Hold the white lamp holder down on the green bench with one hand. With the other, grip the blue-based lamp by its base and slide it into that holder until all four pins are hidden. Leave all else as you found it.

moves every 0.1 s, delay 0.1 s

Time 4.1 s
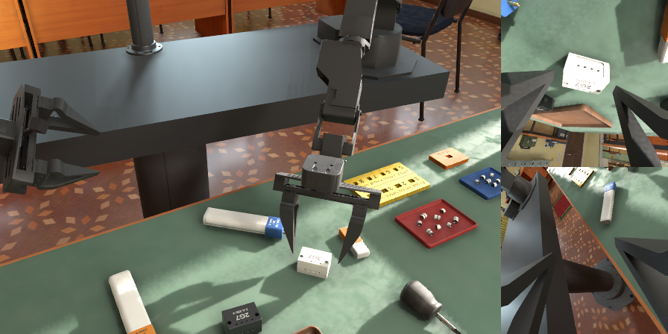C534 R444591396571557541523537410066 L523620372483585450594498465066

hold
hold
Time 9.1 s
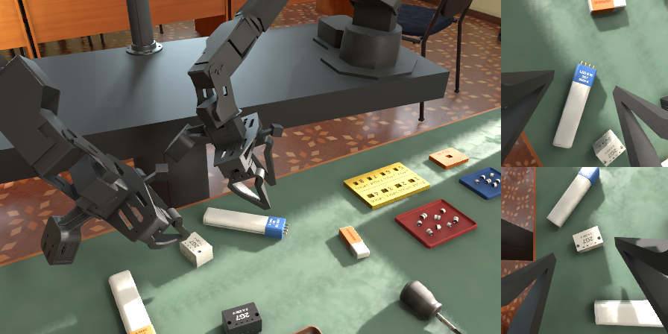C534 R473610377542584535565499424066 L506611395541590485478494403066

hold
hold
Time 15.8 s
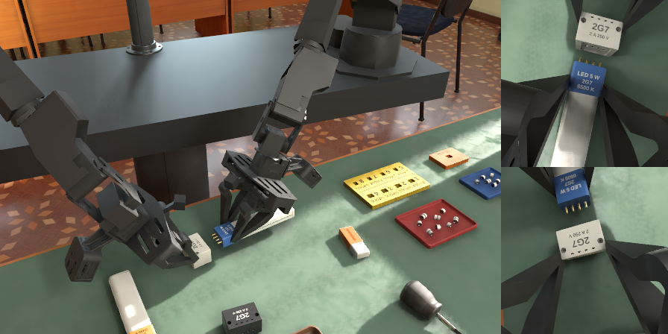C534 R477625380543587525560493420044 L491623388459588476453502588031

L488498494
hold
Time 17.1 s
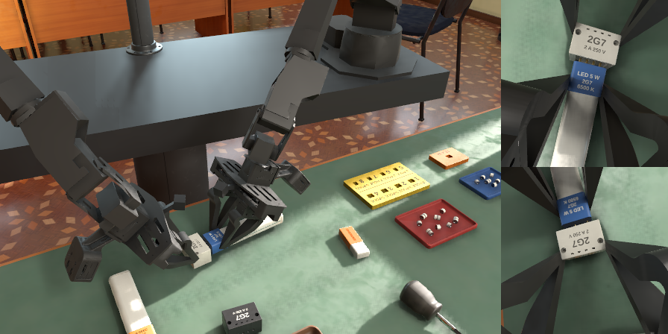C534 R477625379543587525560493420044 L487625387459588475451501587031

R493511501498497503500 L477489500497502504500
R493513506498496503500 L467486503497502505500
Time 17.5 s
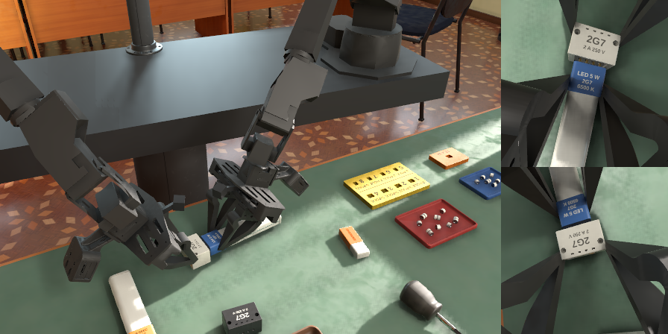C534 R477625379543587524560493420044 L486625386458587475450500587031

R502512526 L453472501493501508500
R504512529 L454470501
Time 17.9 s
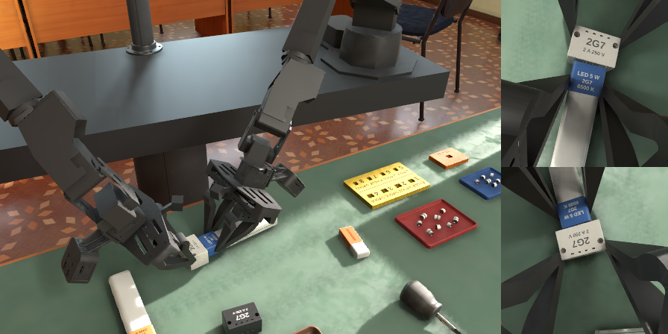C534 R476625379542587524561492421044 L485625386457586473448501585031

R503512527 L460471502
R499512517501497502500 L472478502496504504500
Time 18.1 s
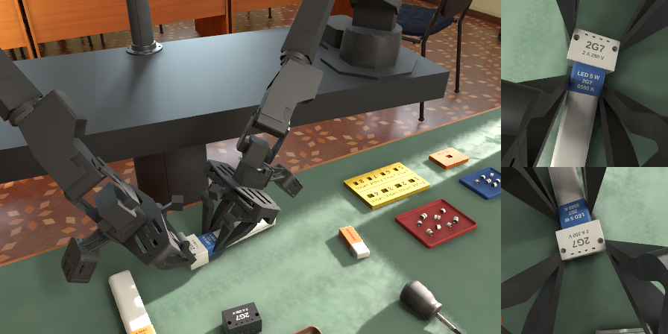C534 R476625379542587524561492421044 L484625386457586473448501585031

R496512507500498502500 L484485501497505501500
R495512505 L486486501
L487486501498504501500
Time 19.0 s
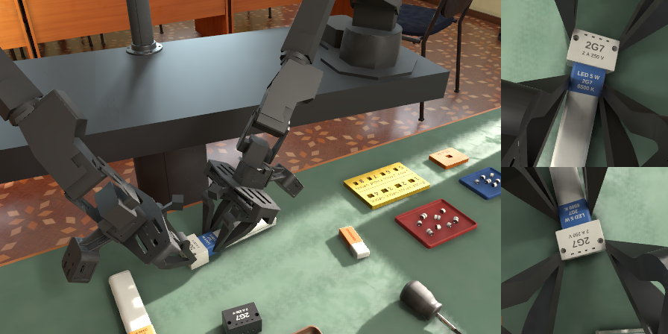C534 R476625379542587524561492421044 L484625386457586474449501586031

L499483491
L497482491
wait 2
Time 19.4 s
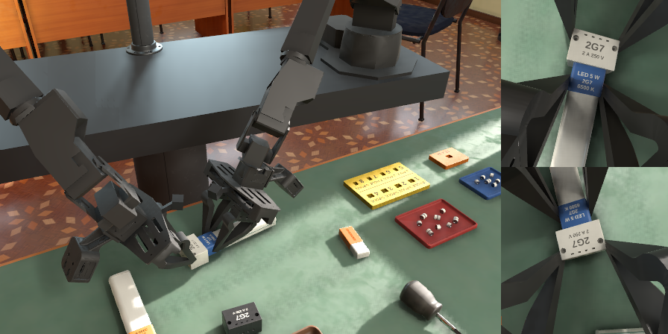C534 R476625379542588524562492422044 L484625386457586474449501586031

R497496497498499500522 L497481491496499502535
R503486498498500498500
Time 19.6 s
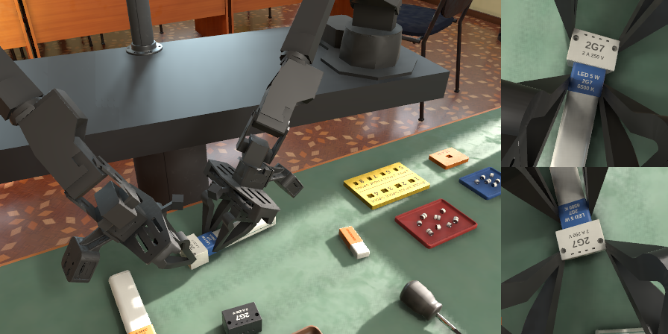C534 R476625379542588524562492422044 L484625386457587474449501586031

R508481499499501496500
R509478499 L497479491
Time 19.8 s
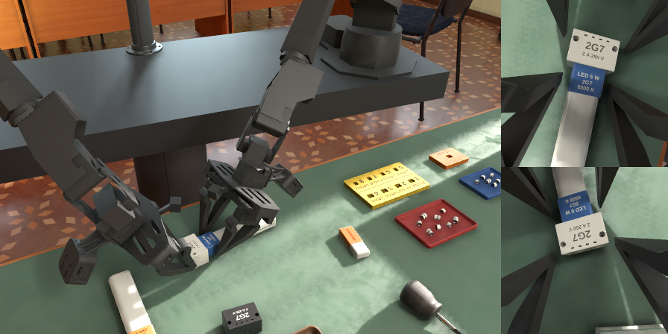C534 R474626379540588524563492422066 L484625386457586473448501586064

R507469497 L499470493
R504457495498500495500 L502458494496500503500
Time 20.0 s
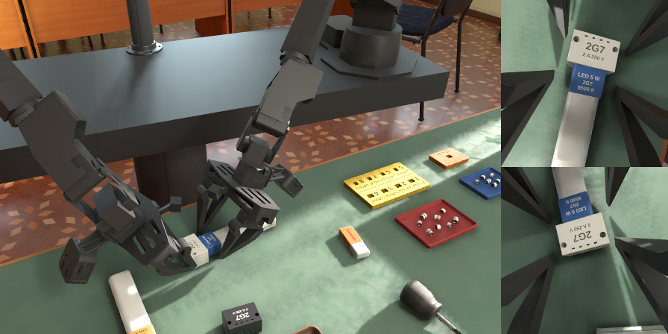C534 R475626379541588524562492422066 L484625386457586473448501586066

R500441491 L506441497
R496429487 L510425499495500503500
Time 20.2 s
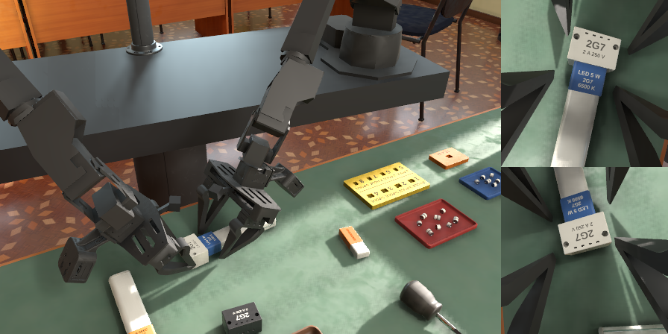C534 R474625380540588524562493422066 L485625386458587474448501586066

R490423484 L514418502
R486422484 L517419505
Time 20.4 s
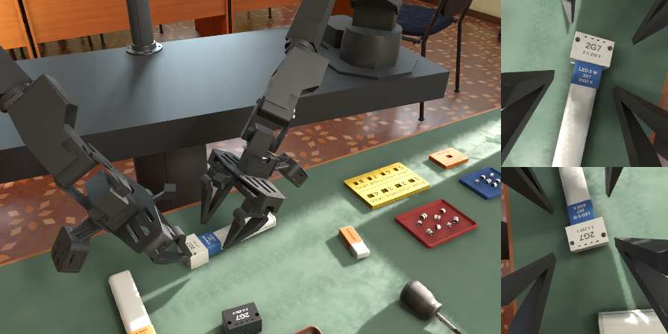C534 R473619379541588524562493422066 L486619387457587474449501586066

R485427485 L518426506
R487436487 L516436506
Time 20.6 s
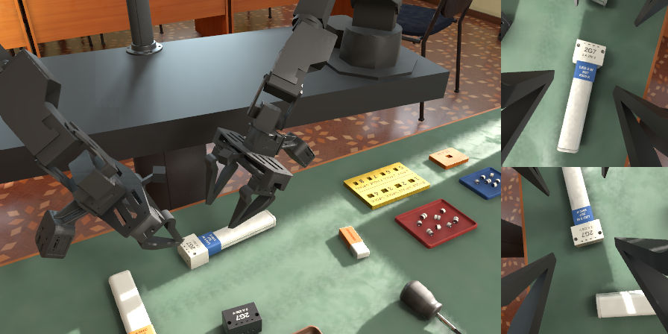C534 R470610377541588524562492422066 L489610389457587474449501586066

R491451490 L510450503
L505462500
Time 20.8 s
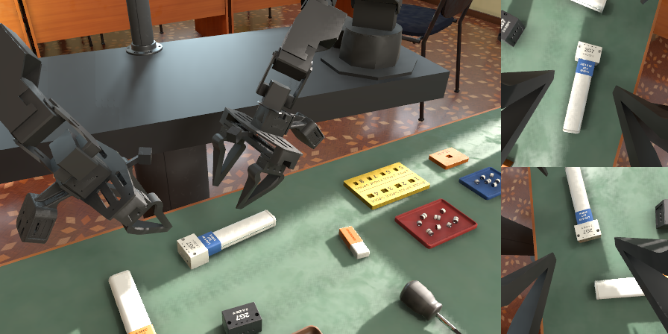C534 R468603375542588524562492422066 L492603390457586473449501586066

hold
hold
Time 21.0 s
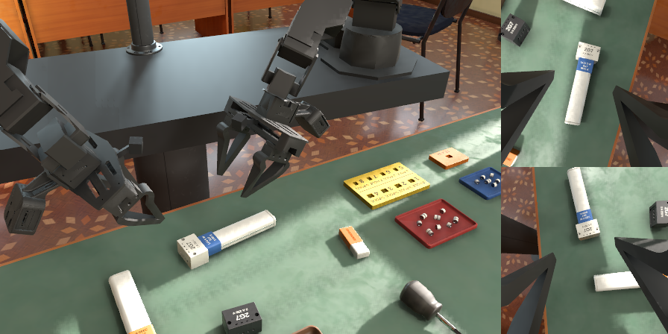C534 R466600374542588524562492422066 L493600391457586473449501586066

hold
hold
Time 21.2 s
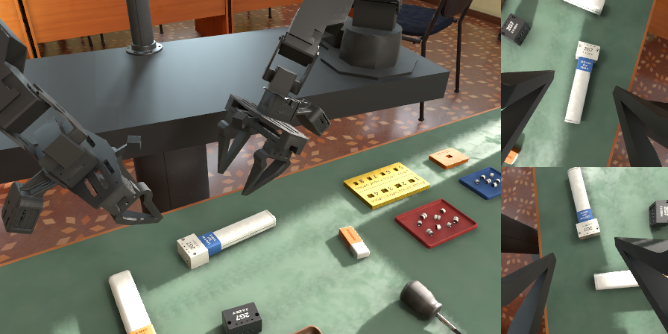C534 R466600374541588524562492422066 L493600391457586473449501586066

hold
hold
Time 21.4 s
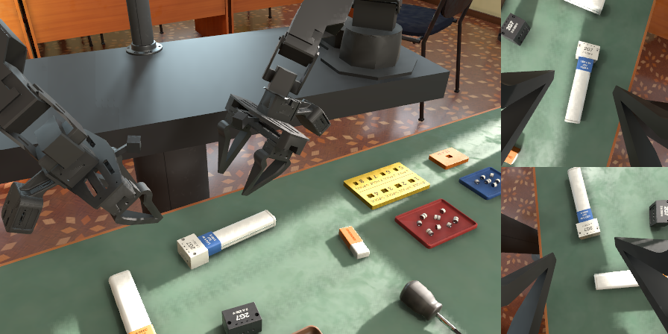C534 R466600374541588524562492422066 L493600391457586473449501586066

hold
hold
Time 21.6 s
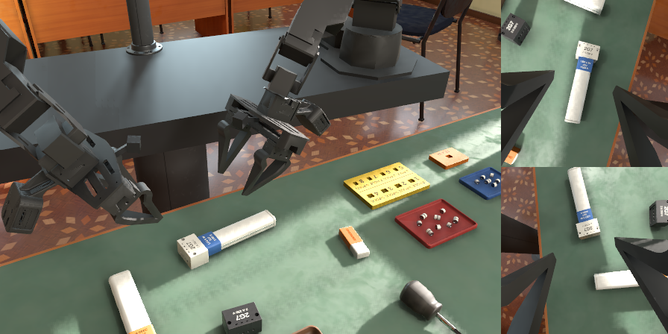C534 R466600374541588524562492422066 L493600391457586473449501586066

hold
hold
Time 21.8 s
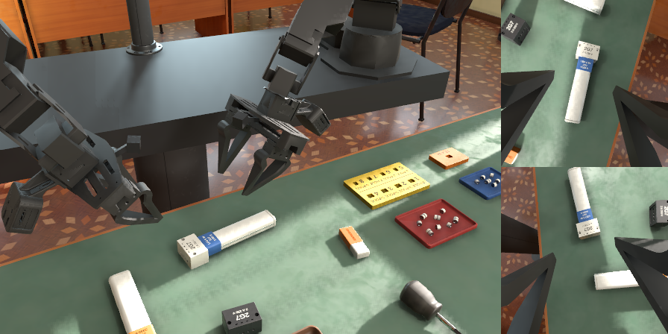C534 R466600374541588524562492422066 L494600391457586473449501586066

done
